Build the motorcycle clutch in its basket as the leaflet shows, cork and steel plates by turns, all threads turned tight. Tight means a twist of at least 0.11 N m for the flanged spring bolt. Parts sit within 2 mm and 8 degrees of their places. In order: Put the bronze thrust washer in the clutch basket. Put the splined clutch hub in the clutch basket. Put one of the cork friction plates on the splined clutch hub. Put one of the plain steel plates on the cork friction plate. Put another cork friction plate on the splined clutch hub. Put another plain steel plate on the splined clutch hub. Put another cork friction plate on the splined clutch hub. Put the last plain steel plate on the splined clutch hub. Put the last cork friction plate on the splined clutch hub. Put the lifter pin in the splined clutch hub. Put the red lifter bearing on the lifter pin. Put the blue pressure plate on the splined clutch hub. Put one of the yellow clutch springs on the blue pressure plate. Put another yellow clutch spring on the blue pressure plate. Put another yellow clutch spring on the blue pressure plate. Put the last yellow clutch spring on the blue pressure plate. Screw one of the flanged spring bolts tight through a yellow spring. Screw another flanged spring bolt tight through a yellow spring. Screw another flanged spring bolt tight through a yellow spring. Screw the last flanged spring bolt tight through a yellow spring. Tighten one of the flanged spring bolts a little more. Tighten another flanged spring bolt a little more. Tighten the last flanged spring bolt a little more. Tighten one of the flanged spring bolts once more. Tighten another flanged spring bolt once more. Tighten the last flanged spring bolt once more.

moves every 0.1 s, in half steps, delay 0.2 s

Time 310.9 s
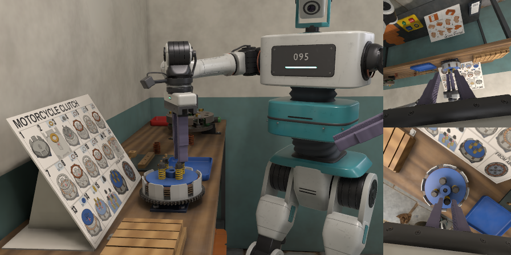C511 R493564475500600501457500590024e489511549 L582548447417550526470500405040e686556469

R500500500500388500500
R500500500498388499500
R500500500500386500500
R498500499500386500500
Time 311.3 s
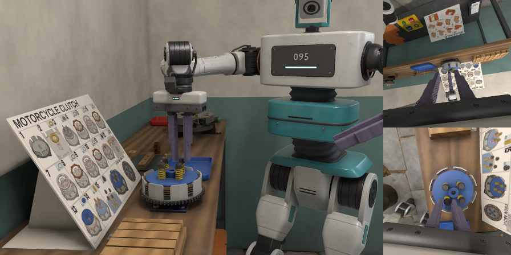C511 R494564475500600500403500525024e489509549 L582548447417550526470500405040e686556469

R501498498501386498500
R500498500501388498500
R500500500500388500500
R500502500500386500500
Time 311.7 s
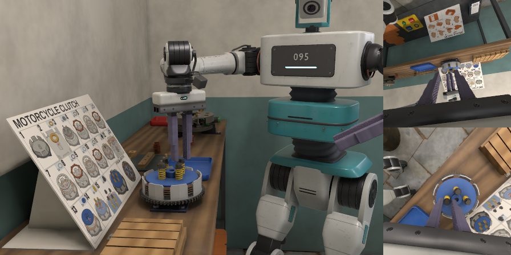C511 R493564475500600500419500442024e489508549 L582548447417550526470500405040e686556469

R500500500500386500500
R500500500500388500500
R500502500500388500500
R500504500501386498500
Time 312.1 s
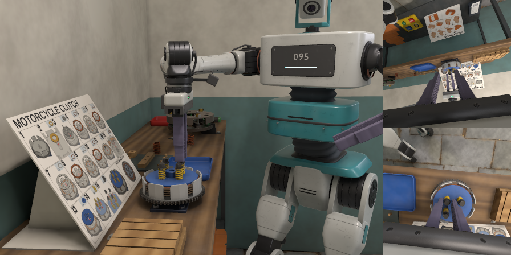C511 R493564475500600500492500400024e488507549 L582548447417550526470500405040e686556469

R500502500501394498476
R500500500500434500500
hold
hold
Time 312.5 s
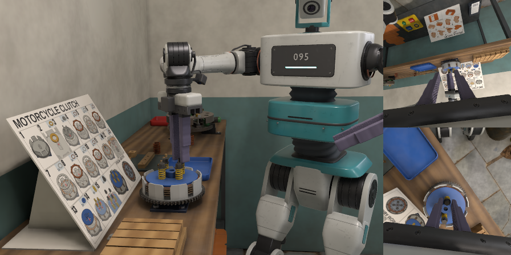C511 R493565475501600500566500425024e488507550 L582548447417550526470500405040e686556469

hold
hold
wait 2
R500500500500548500500
R500500500500596500500
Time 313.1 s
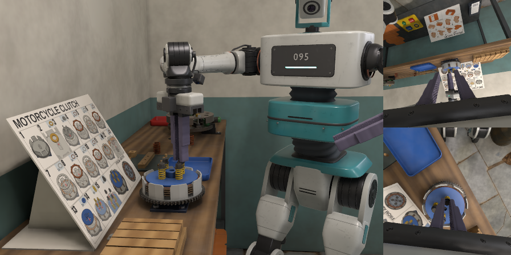C511 R493565475500600500569500427013e488507550 L582548447417550526470500405040e686556469

R500500500500612500500
R500500500500612500500
R500500500500614500500
R500500500500614500500
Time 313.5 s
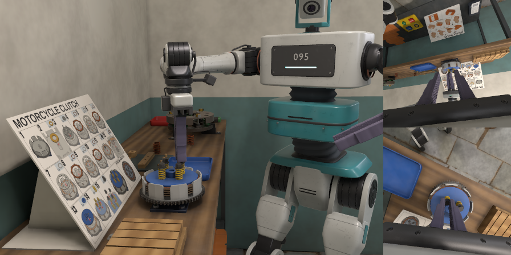C511 R493565475500600500518500402013e488507550 L582548447417550526470500405040e686556469

R500500500502612501500
R500500500502614501500
R500500500500614500500
R500500500499614502500
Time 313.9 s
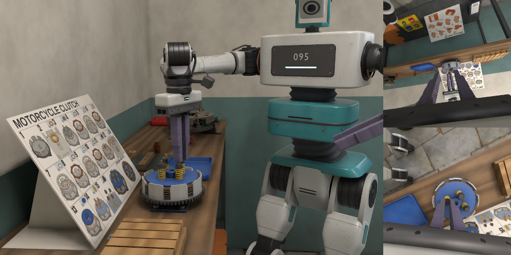C511 R493565475500600501428501430013e488508549 L582548447417550526470500405040e686556469

R500500500499614502500
R500500500500612500500
R500500500500612500500
R500500500500614500500
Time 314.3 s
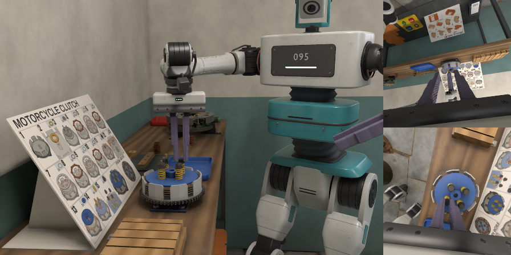C511 R493565475500600500401500511013e488509549 L582548447417550526470500405040e686556469

R500500500500614500500
R500500500500614500500
R500500500500614500500e503516499
R500500500500612500500
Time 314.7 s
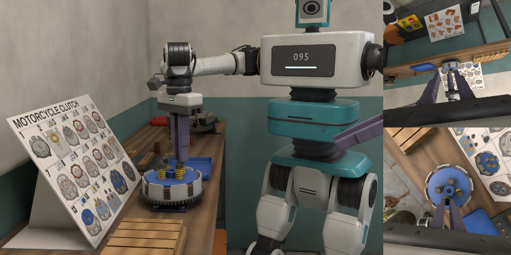C511 R493565475500600500444500583013e489510549 L582548447417550526470500405040e686556469

R500502500502612501500
R500502500502614501500
R500502500500614500500
R500502500500610500500
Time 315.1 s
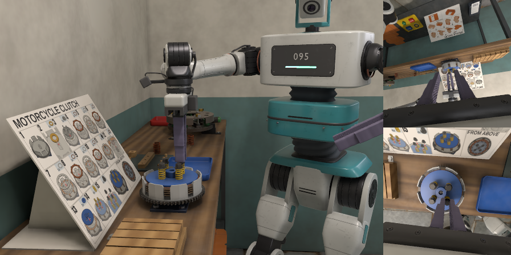C511 R493565475500600500517500599013e489512549 L582548447417550526470500405040e686556469

R500502500500598500500
R500502500502584501500
R500502500502572501500e507516494
R500502500500544500500e507522494
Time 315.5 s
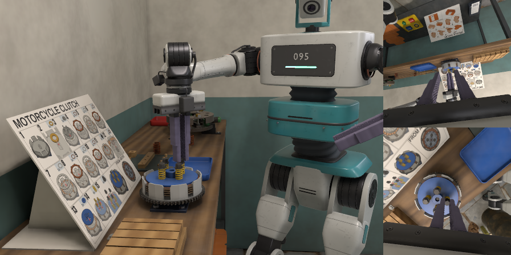C511 R493565475500600500584500555013e489514549 L582548447417550526470500405040e686556469

hold
hold
R500502500500500500511
hold
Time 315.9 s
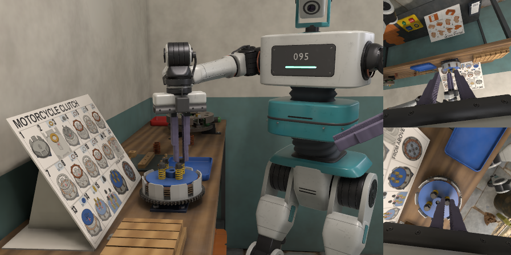C511 R493565475500600500597500523013e491517548 L582548447417550526470500405040e686556469

hold
hold
R498496499
R498484499500498500500
R500476500500492500500
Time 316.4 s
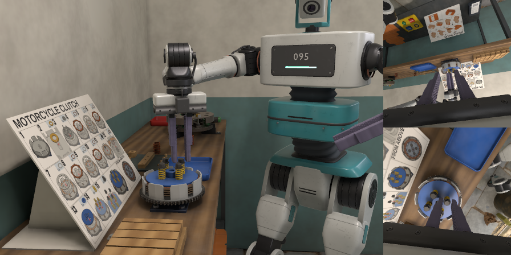C511 R493565475500600500597500523024e491517548 L582548447417550526470500405040e686556469

R497478501500464500500
R491486501500434500500e494476504
R484492502500412500500e492474510
R480496502500398500500e493478506
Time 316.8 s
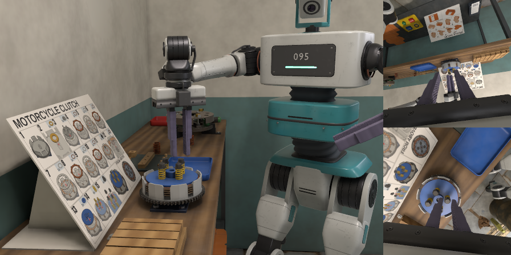C511 R493561476500600500591500542024e490514547 L582548447417550526470500405040e686556469

R478498502500392500500
R476500501500392500500
R475502503500392500500
R477504503501392498500
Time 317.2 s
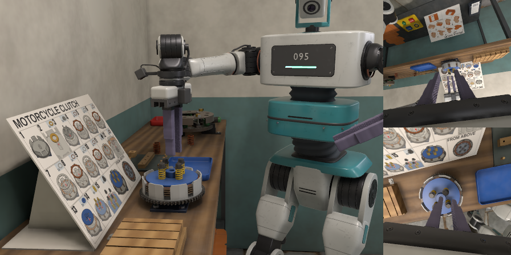C511 R488560476500600500535500594024e489510549 L582548447417550526470500405040e686556469

R481506503500400500500
R488508502498416499500
R493510501498444499500
R496514500500470500500
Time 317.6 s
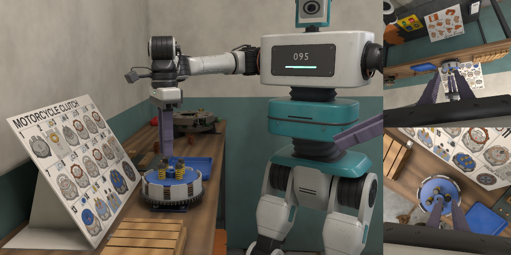C511 R484561477500600501459499591024e488508550 L582548447417550526470500405040e686556469

R498516499500486500500
R500514500500496500476
R500508500
hold
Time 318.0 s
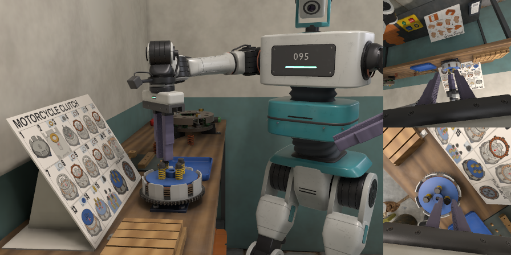C511 R483564477500600500441500580024e488509550 L582548447417550526470500405040e686556469

hold
hold
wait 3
R500500500500534500500
R500500500500568500500
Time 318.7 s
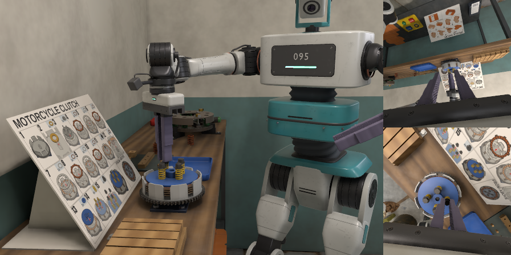C511 R483565477500600500441500580013e488509550 L582548447417550526470500405040e686556469

R500500500500578500500
R500500500500578500500
R500500500500578500500
R500500500500574500500
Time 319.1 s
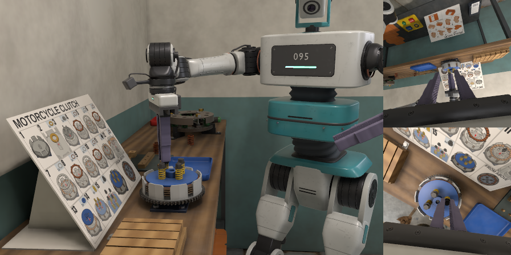C511 R483565477500600500476500597013e488510550 L582548447417550526470500405040e686556469

R500500500500546500500
hold
R500500500502506501500
hold
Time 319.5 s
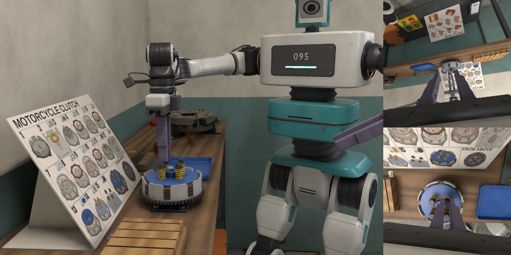C511 R483565477500600500524500597013e488511550 L582548447417550526470500405040e686556469

R500500500500502500500
hold
R500500500500502500511
hold
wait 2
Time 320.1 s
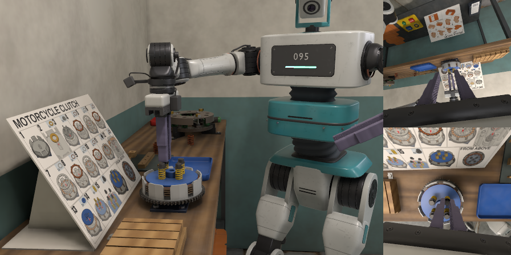C511 R483565477500600500525500597013e488511550 L582548447417550526470500405040e686556469

hold
hold
R500498500
R500488500
R501478498500496500500
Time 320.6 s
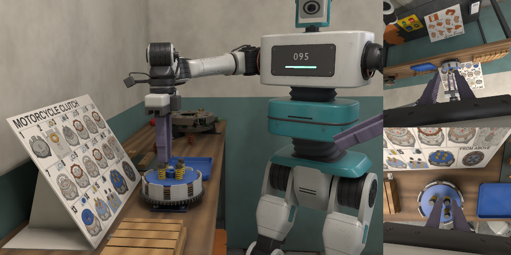C511 R483565477500600501526499597024e488511550 L582548447417550526470500405040e686556469

R499478491500478500500
R498484484500458500500
R497492471500438500500
R495500459500426500500
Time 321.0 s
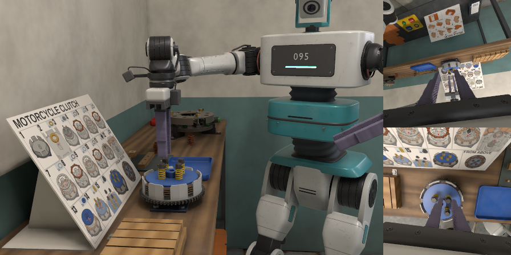C511 R483561475500600500514500599024e489509549 L582548447417550526470500405040e686556469

R496506462500430500500
R497508471500442500500
R498512484497462501500
R500516494497480501500
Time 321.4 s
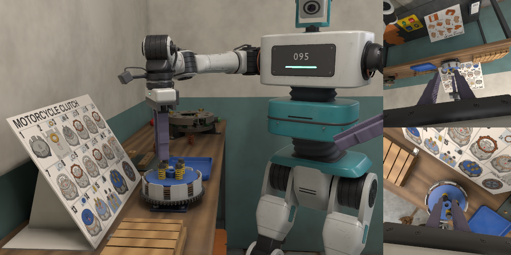C511 R482561468500600501464499593024e494506541 L582548447417550526470500405040e686556469

R498516499
R498514499500500500476
R500508500
R500504500500500500500
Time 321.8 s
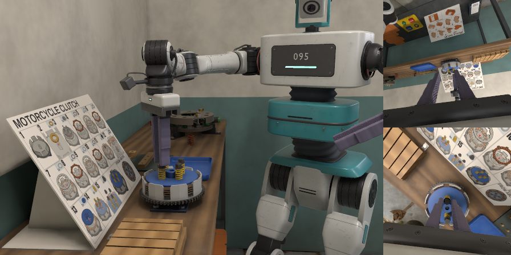C511 R482564466500600500451500587024e496506539 L582548447417550526470500405040e686556469

hold
hold
R500500500
hold
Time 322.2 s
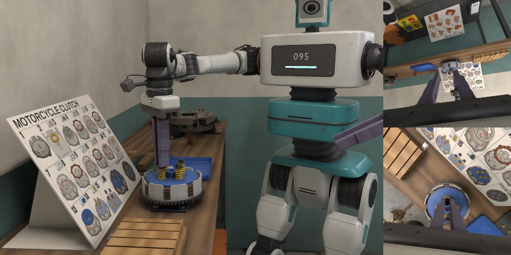C511 R482565466500600500451500587013e496507539 L582548447417550526470500405040e686556469

hold
R500500500500542500500
R500500500500586500500
R500500500500600500500
R500500500500592500500
R500500500500558500500
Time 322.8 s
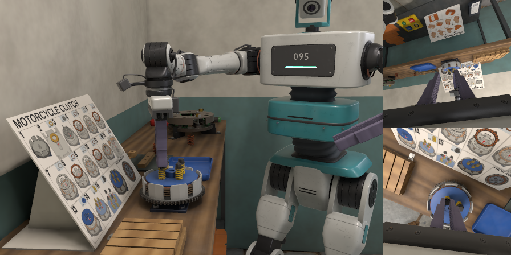C511 R482565466500600500491500600013e496507539 L582548447417550526470500405040e686556469

hold
hold
hold
R500500500500502500511
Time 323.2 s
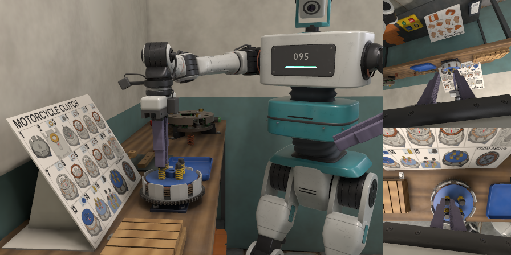C511 R482565466500600500525500597013e496508539 L582548447417550526470500405040e686556469

hold
hold
hold
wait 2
R500492500
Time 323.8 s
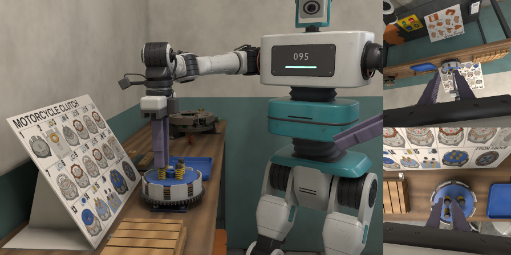C511 R482565466500600500526500597024e496508539 L582548447417550526470500405040e686556469

R502480501
R511474500500484500500
R525480497500458500500
R537490494500442500500
R544502494500436500500
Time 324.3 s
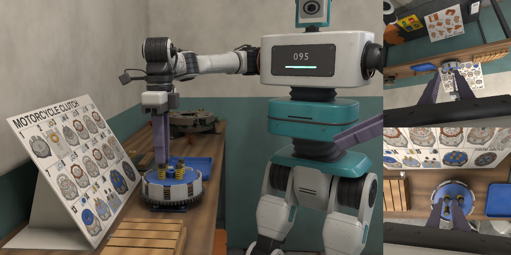C511 R483561466500600500521500598024e496506539 L582548447417550526470500405040e686556469

R538510496500446500500
R522516498500468500500
R507518499500486500500
R500518500
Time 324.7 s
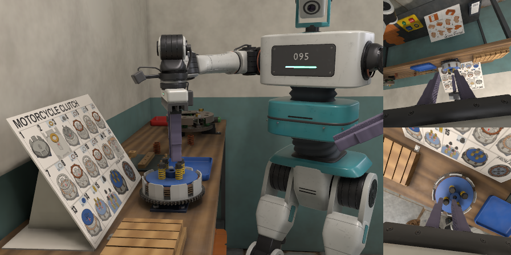C511 R491561465500600500477500597024e496506539 L582548447417550526470500405040e686556469

R500512500500500500476
R500506500
hold
hold
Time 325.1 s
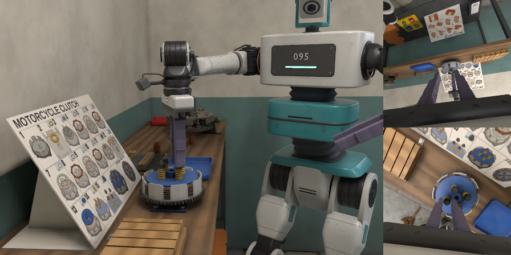C511 R492565465500600500471500596024e496508539 L582548447417550526470500405040e686556469

hold
hold
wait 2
R500500500500540500500
R500500500500580500500
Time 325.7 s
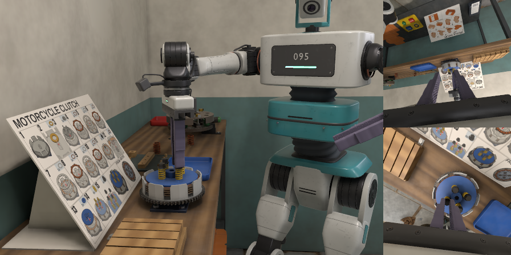C511 R492565465500600500471500596013e496508539 L582548447417550526470500405040e686556469

R500500500500592500500e503510499
R500500500500594500500
R500500500500594500500
R500500500500588500500
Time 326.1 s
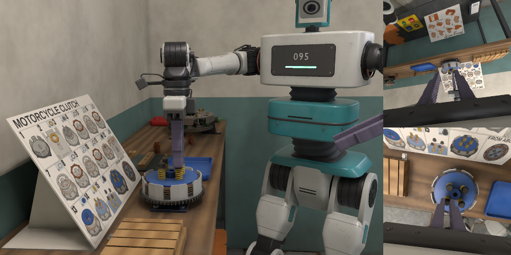C511 R492565465500600500518500598013e496509539 L582548447417550526470500405040e686556469

R500500500500556500500
hold
hold
hold
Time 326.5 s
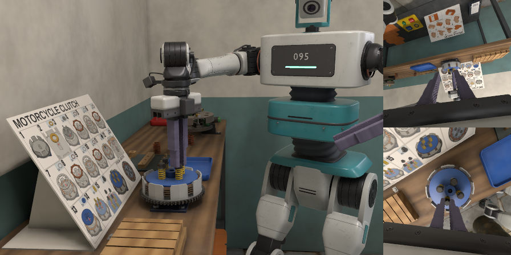C511 R492565465500600500569500572013e496510539 L582548447417550526470500405040e686556469

R500500500500502500511
hold
hold
hold
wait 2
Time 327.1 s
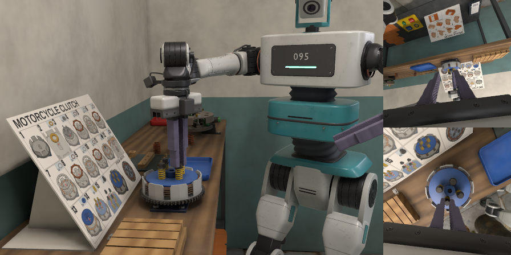C511 R492565465500600500571500571022e496510539 L582548447417550526470500405040e686556469

R500492500500498500500
R500480500
R501476503500480500500
R501482509500450500500
R501488518500422500500
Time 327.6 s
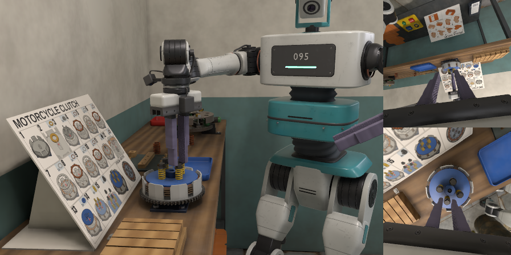C511 R492563465500600500570500571024e496509539 L582548447417550526470500405040e686556469

R503494525500402500500
R503500529500394500500
R502502531501392498500
R504504528503396499500
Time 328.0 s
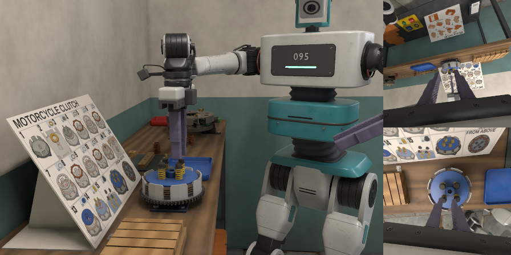C511 R493560468500600500532500595024e493508542 L582548447417550526470500405040e686556469

R502508522500408500500
R503510514500430500500
R501514507500458500500
R501516503501480498500
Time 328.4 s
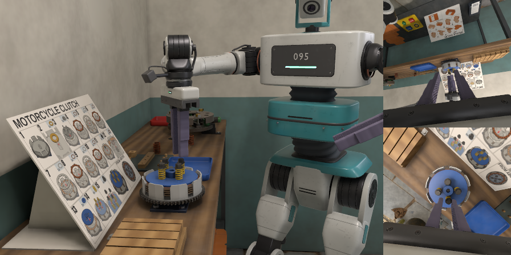C511 R493561474500600500447500585024e489508548 L582548447417550526470500405040e686556469

R499516502
R500512500500500500476
hold
hold
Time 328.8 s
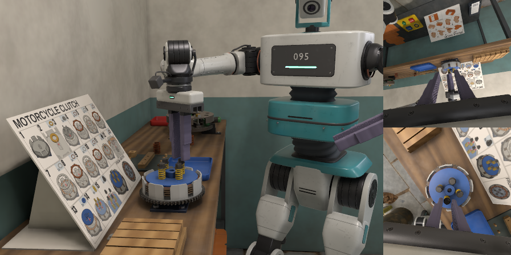C511 R493564476500600500431500572024e489510549 L582548447417550526470500405040e686556469

hold
hold
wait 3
R500500500500538500500
R500500500500576500500
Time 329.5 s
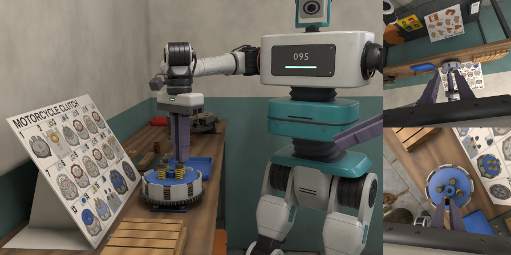C511 R493565476500600500431500572013e489510549 L582548447417550526470500405040e686556469

R500500500500586500500
R500500500500586500500
R500500500500588500500
R499500502500582500500
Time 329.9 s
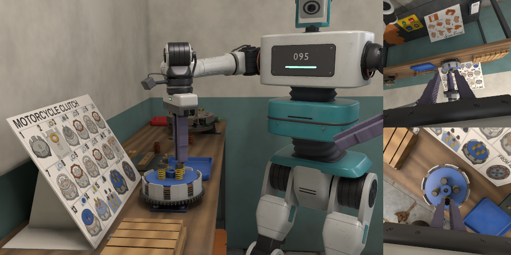C511 R493565475500600500462500592013e489511549 L582548447417550526470500405040e686556469

R499500502500552500500
hold
hold
hold
